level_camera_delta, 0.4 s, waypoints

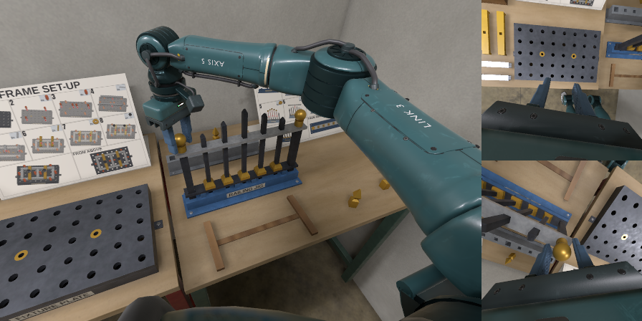R -144 327 425, -1 100 0, -50 -1 -87, 41. L -377 237 155, -7 94 34, 98 0 19, 43. Base. Head -21 42. Camera 569, 0 67 74, 100 0 0

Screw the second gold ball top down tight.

R500500500500504500486
